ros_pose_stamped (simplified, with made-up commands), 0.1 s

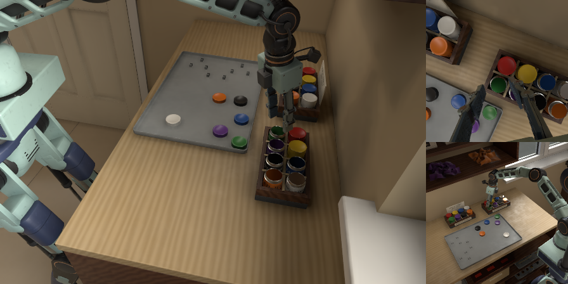R 724 83 111, 18 10 -98, 54 -84 2, 55. Base. Camera 613 -589 637, -7 72 -69, 99 12 3
pose: {position: {x: 0.7241, y: 0.0833, z: 0.1112}, orientation: {x: -0.954, y: -0.283, z: -0.101, w: 0.021}}
gripper: {position: 0.0547}
base: {forward: 0.0000, left: 0.0000, turn_left: 0.000}

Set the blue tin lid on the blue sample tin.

pose: {position: {x: 0.6861, y: 0.1192, z: 0.1005}, orientation: {x: -0.963, y: -0.250, z: -0.095, w: 0.020}}
gripper: {position: 0.0601}
base: {forward: 0.0000, left: -0.0001, turn_left: 0.000}
